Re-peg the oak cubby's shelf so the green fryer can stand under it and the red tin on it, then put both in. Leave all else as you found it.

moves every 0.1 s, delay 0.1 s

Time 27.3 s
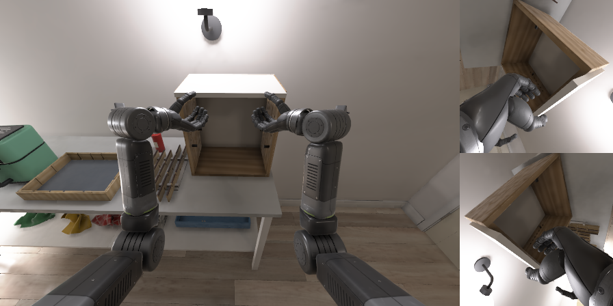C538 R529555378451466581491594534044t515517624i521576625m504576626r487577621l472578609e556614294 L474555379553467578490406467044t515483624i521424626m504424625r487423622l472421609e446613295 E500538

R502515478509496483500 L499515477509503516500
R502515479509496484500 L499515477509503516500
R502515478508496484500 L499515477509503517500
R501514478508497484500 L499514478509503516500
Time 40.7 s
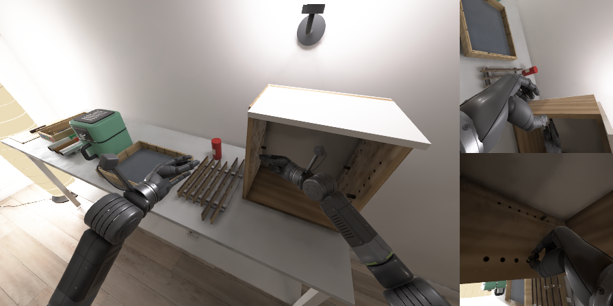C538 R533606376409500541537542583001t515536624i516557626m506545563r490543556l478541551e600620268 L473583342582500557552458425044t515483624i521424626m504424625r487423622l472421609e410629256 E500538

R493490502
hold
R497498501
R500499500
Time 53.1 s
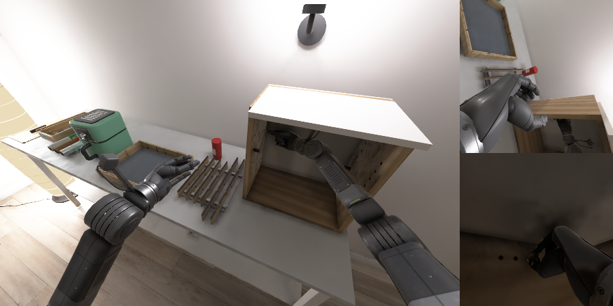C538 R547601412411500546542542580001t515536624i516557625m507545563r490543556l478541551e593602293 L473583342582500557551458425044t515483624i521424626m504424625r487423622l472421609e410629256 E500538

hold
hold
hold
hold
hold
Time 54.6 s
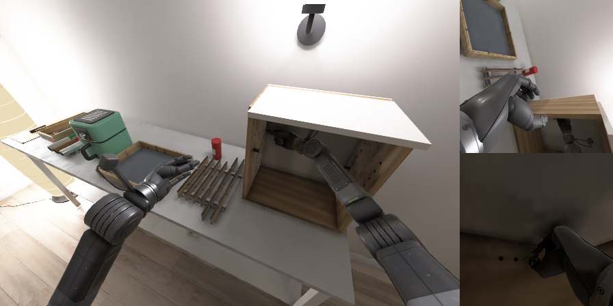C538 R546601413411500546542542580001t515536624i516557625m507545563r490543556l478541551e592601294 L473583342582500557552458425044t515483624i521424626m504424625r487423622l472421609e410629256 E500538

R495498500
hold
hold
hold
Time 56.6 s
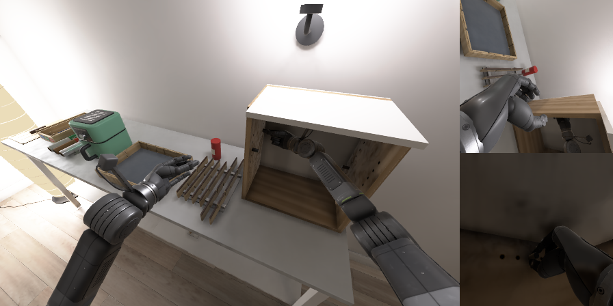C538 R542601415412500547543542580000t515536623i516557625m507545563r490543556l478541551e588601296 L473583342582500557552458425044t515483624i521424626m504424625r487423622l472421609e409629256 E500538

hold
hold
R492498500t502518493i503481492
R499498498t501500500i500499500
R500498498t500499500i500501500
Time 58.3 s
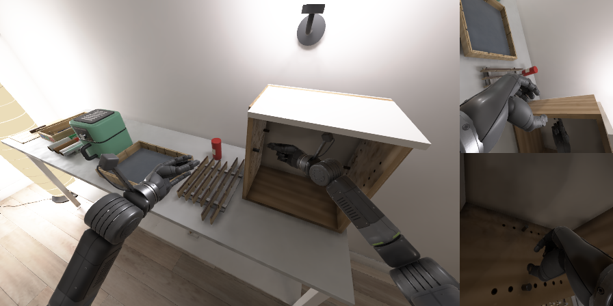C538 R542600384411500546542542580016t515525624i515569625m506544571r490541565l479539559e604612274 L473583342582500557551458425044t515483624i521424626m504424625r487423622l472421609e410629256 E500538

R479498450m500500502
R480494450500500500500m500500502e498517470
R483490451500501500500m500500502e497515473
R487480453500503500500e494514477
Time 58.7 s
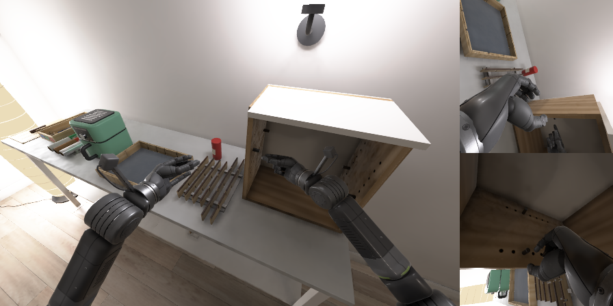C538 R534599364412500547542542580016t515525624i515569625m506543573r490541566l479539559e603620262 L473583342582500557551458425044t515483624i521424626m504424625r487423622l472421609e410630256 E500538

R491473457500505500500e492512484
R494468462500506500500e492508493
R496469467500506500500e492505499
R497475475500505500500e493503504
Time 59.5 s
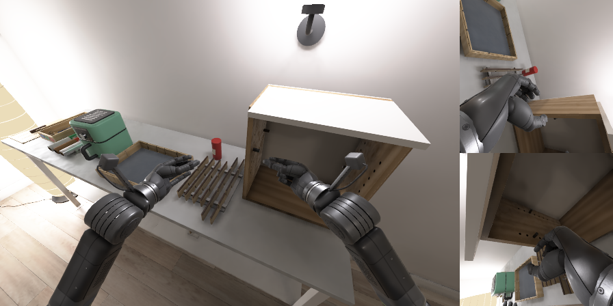C538 R531582342418500557552542574016t515525624i515569625m506543574r490541566l479539559e599625257 L473583342582500557552458425044t515483624i521424626m504424625r487423622l472421609e410630257 E500538

hold
hold
hold
R499500501
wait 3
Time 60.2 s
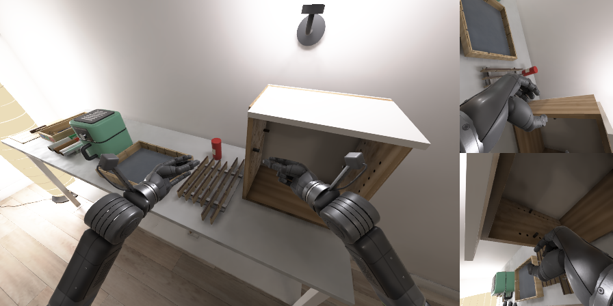C538 R531583342418500557552542574016t515525624i515569625m506543574r490541566l479539559e599625257 L473583342582500557552458425044t515483624i521424626m504424625r487423622l472421609e410629257 E500538

R500499500
Lt500503501i499495501m500504498r500501499
Lt500512501i497486501m501519487r501514494l501507500
Lt500521501i495477500m501527471r502530478l505527491
Lt500524498i495477497m502526458r502533458l507540470
Lt501518497i497485496m501513465r501520455l505531455
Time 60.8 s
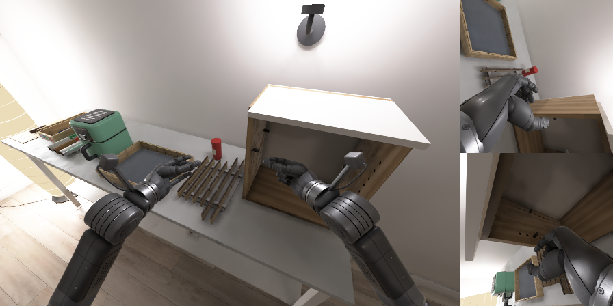C538 R531582342418500557552542574016t515525624i515569625m506543574r490541566l479539559e599625257 L473583342582500557552458425053t515495626i519410627m505443611r489439614l474432608e410629257 E500538

Lt500509498r501507469l501511465
Lt500504499m501501492l500500481
Lr500500495l500498495
Lr500500498l501500496
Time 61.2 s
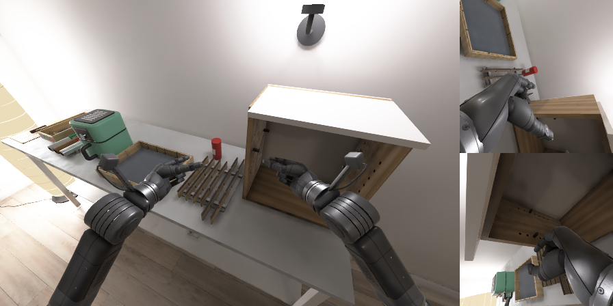C538 R531582342418500557552542574016t515525624i515569625m506543574r490541566l479539559e599625257 L473583342582500557552458425070t515512623i516399625m506456576r490460568l478461563e410629257 E500538

Ll501500498 B500500498
B500499491
B500497480
B500495468
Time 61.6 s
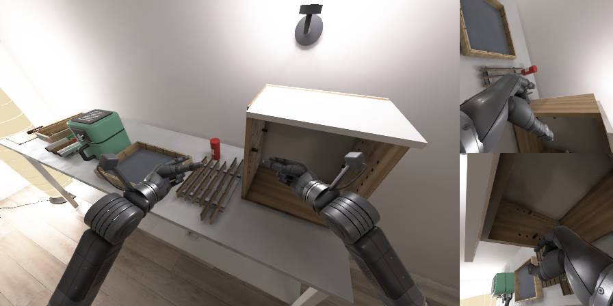C538 R531582342418500557552542574016t515525624i515569625m506543574r490541566l479539559e599625258 L473583342582500557551458425070t515512623i516399625m507457574r490460566l479461560e410629256 E500538

B500494457
B499493447
B499492439
B499491431
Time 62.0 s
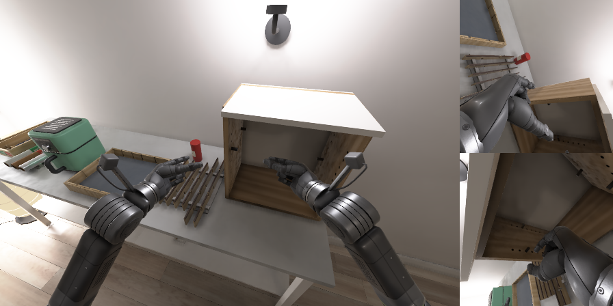C538 R531582342418500557552542574016t515525624i515569625m506543574r490541566l479539559e598625259 L473583342582500557552458425070t515512623i516399625m507457574r490460566l479461560e409629254 E500538

B499490424
B499489422
B499489418
B499489417
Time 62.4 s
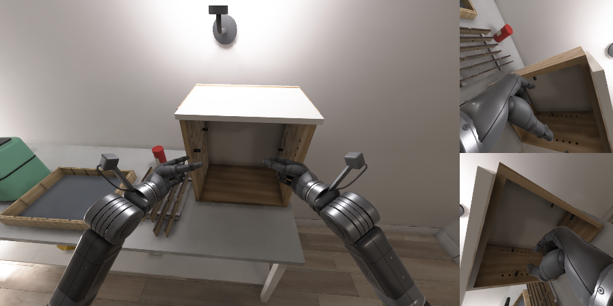C538 R531582342418500557552542574016t515525624i515569625m506543574r490541566l479539559e597625260 L473583342582500557551458425070t515512623i516399625m507457574r490460566l479461560e409629254 E500538

B499489418
B499489420
B499489423
B499490430
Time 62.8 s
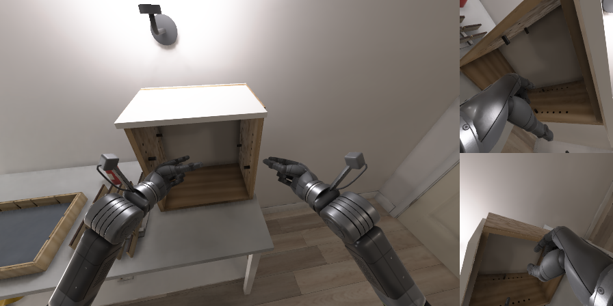C538 R531582342418500557552542574016t515525624i515569625m506543574r490541566l479539559e597625260 L473583342582500557552458425070t515512623i516399625m507457574r490460566l479461560e409629254 E500538

B499492437
B499493444
B500494454
B500495464
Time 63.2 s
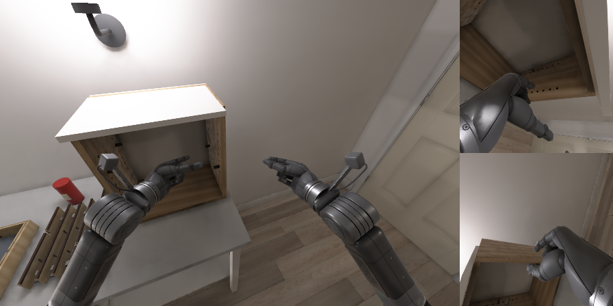C538 R531582342418500557552542574016t515525624i515569625m506543574r490541566l479539559e598625259 L473583342582500557552458425070t515512623i516399625m507457574r490460566l479461560e409630255 E500538

B500497476
B500498488
hold
hold
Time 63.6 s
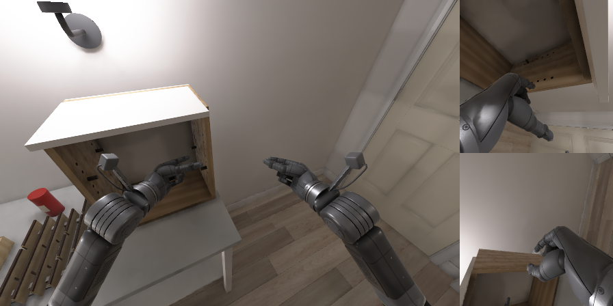C538 R531582342418500557552542574016t515525624i515569625m506543574r490541566l479539559e598625257 L473583342582500557552458425070t515512623i516399625m507457574r490460566l479461560e410630257 E500538

hold
hold
hold
L500500501t500499500i499500500
L498506506500501500500t500494501i499505500
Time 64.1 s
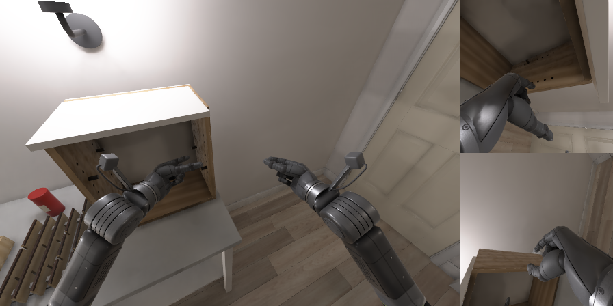C538 R531582342418500557552542574016t515525624i515569625m506543574r490541566l479539559e599625257 L473583342582500557552458425070t515512623i516399625m507457574r490460566l479461560e410629257 E500538

L496513513500502500500t500489501i499510500
L492522523500504500500t500485501i500511500
L490528529500506500500t500486501i500510500
L488533534500506500500t500487500i500511500
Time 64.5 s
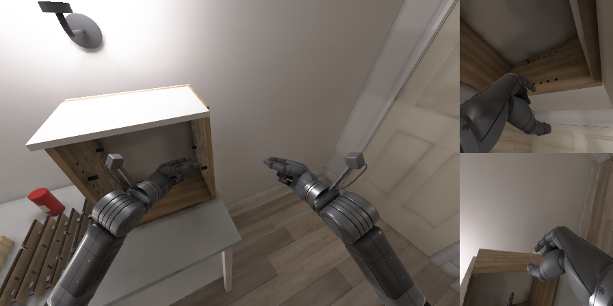C538 R531582342418500557552542574016t515525624i515569625m506543574r490541566l479539559e599625257 L472589349584500554549458423051t515499624i515410626m507457574r490460566l479461560e408629255 E500538

L488536536500506500500t500487500i500511500
L489536537500506500500t500489500i500511500e482485510
L489537536500507500500t500490500i500512500e481482515
L489539534500506500500t500491500i500506500e484483516
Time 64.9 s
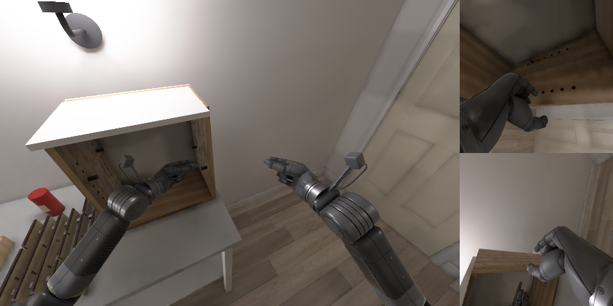C538 R531582342418500557552542574016t515525624i515569625m506543574r490541566l479539559e599625257 L468603362589499546542458419029t515484625i515424626m507457574r490460566l479461560e402625256 E500538

L490541530500504500500t500492500i500506500
L492541522t501488497i502516496m500500499r500499499l500500499
L495539514499501501500t500500499i500503500m500499500r500499500
L502528509t501495499i501505499
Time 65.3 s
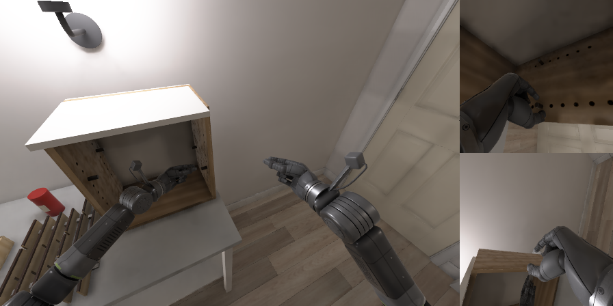C538 R531582342418500557552542574016t515525624i515569625m506543574r490541566l479539559e599625257 L464619373591499541537458417010t515472623i516438624m507457574r490460566l479461560e397619261 E500538

L509515508t499503501i499493501
L515504507500500500500t500501501
L518499506i499496501
L517497506
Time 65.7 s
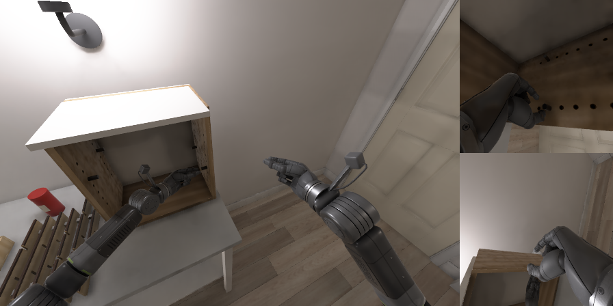C538 R531582342418500557552542574016t515525624i515569625m506543574r490541566l479539559e599625257 L467625376591500541537458417015t515474624i515432625m507456574r490459566l479461559e400620264 E500538

L515497505
L509497504
L504498501
hold
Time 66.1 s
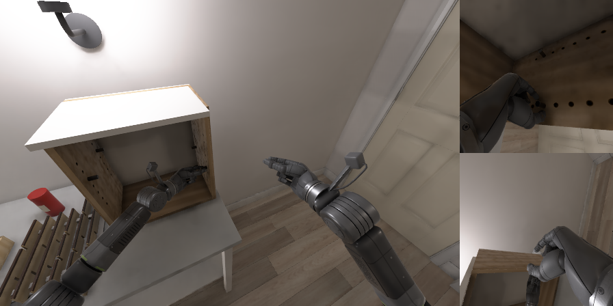C538 R531582342418500557552542574016t515525624i515569625m506543574r490541566l479539559e599625257 L472624378591500541537458417016t515475624i515432626m507456574r490459566l479461559e406623267 E500538

hold
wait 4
L503498500t500495500i500506500
L505498502
Lt500495500i501506500
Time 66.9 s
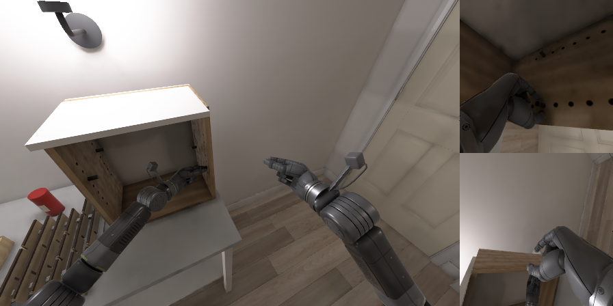C538 R531582342418500557552542574016t515525624i515569625m506543574r490541566l479539559e599625257 L473624378591500541537458417015t515474624i515433626m507456574r490459566l479461559e406623267 E500538

Lt500496500i501506500
Lt500496500i501506500
Lt500496500i501506500
L500499499t500496500i500501499
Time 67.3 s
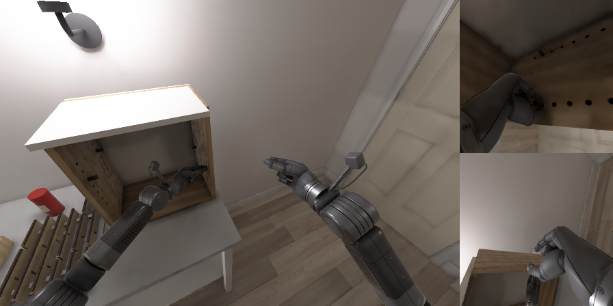C538 R531582342418500557552542574016t515525624i515569625m506543574r490541566l479539559e599625257 L474624379591500541537458417005t515468624i516440626m507456574r490459566l479461559e407623268 E500538

Lt500495499i501508498
Lt501483494i503520492m500500497r500500498l500500498
Lt503473488i506531485r500500497l501500497
L500499499t504470486i507533483m500500497
Lt503473488i506530485m500500497r500500497l501499497
Lt502481493i504522491m500500497r500500497
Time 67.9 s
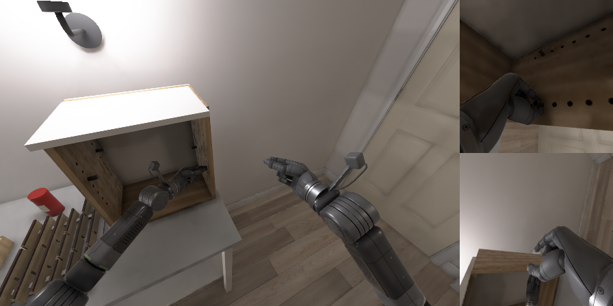C538 R531582342418500557552542574016t515525624i515569625m506543574r490541566l479539559e599625257 L474624379591500541537458417001t515465624i516442626m507456572r490459563l479461557e407623267 E500538

L499499499t501487496i503517494m500500497l500500498
Lm500500497r500500497l500500498
L499499499m500500497l500500498
Lm500500497r500499497l500499498
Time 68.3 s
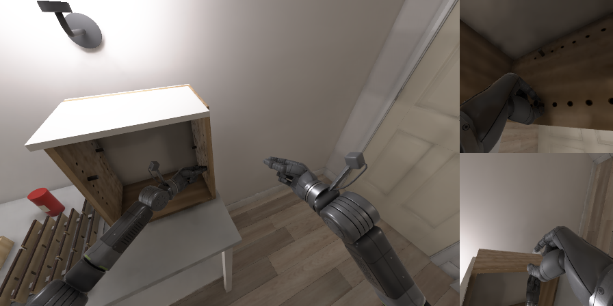C538 R531582342418500557552542574016t515525624i515569625m506543574r490541566l479539559e599625257 L474624379591500541537458417002t515466624i516442626m507456568r490460560l479460554e407623267 E500538

hold
Lt502482493i504520492m500500497r500499498l500499499
Lt502484494i503518493l500499499
Lt501486495i500517493m500499498r500499498
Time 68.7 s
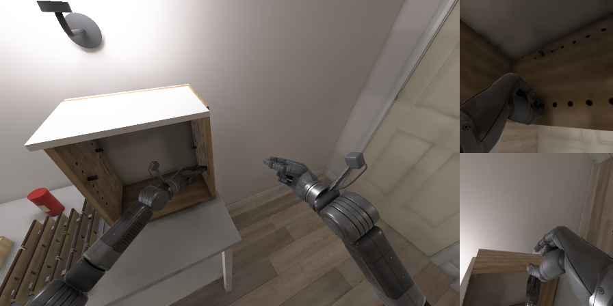C538 R531582342418500557552543574016t515525624i515569625m506543574r490541566l479539559e599625257 L473625379591500541537458417002t515466624i518442626m507456565r490459557l478459552e407623267 E500538

Lt502485494i498518492l500499499
Lt504480492i502523490r499499499
L499500497t506476491i504525489
L498498498t504477491i501523489
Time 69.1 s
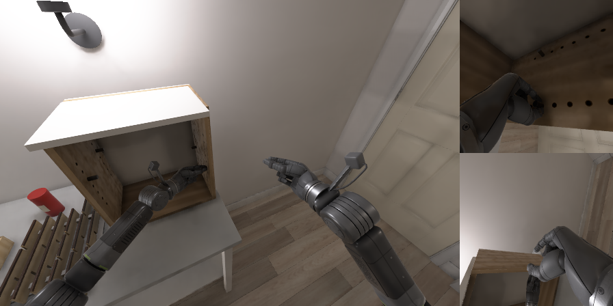C538 R531582342418500557552543574016t515525624i515569625m506543574r490541566l479539559e599625257 L473624379591500541537458417002t515466624i519443626m507455563r490458556l478458551e407623267 E500538

Lt504476491i501525488r500499500
Lt506474489i504528486
Lt507471487i505531484
Lt507469485i506532483
